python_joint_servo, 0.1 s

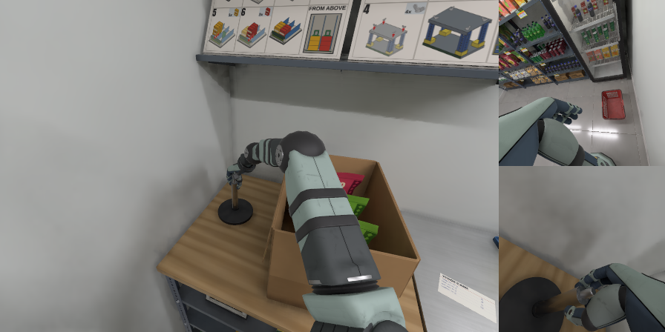R joints 127 34 -16 64 -15 -24 -24, 603 -511 1059, -1 0 -100, 100 -9 -1, 25, tips 13 25 104, 18 63 106, 3 62 106, -10 52 102. L joints 160 -12 -77 80 64 -95 20, 201 475 1459, 36 5 -93, 83 -47 30, 81, tips 13 10 103, 18 -89 104, 3 -89 105, -11 -90 102. Torso joints 821. Base. Head -47 33. Camera 116 -66 1575, 57 -61 -54, -73 -68 0
right.servo_j([2.212, 0.596, -0.280, 1.113, -0.255, -0.421, -0.415])
right.gripper.move(0.025)
right.move_thumb(0.013, 0.025, 0.104)
right.move_index(0.018, 0.063, 0.106)
right.move_middle(0.003, 0.062, 0.106)
right.move_ring(-0.010, 0.052, 0.102)
left.servo_j([2.799, -0.210, -1.351, 1.388, 1.111, -1.664, 0.348])
left.gripper.move(0.081)
left.move_thumb(0.013, 0.010, 0.103)
left.move_index(0.018, -0.089, 0.104)
left.move_middle(0.003, -0.089, 0.105)
left.move_ring(-0.011, -0.090, 0.102)
torso.move(0.821)
base.move(0.000, 0.000, 0.000)
head.move(-0.819, 0.573)

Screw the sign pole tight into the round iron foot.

right.servo_j([2.213, 0.596, -0.282, 1.114, -0.253, -0.421, -0.415])
right.gripper.move(0.021)
right.move_thumb(0.013, 0.028, 0.104)
right.move_index(0.018, 0.061, 0.105)
right.move_middle(0.003, 0.059, 0.105)
right.move_ring(-0.010, 0.047, 0.102)
